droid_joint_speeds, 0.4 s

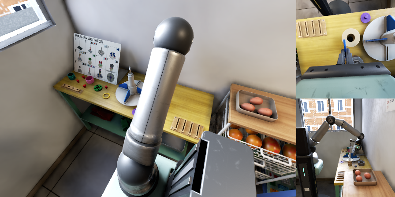R joints 92 35 11 92 -4 73 10, 96 -479 150, 0 35 -94, 100 -1 0, 4. Torso joints 426. Camera -37 80 712, 25 -58 -77, -92 -40 0

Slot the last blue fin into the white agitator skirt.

[-0.34, 0.21, 0.13, -0.53, 0.03, 0.30, 0.40, 1.00, 0.003]
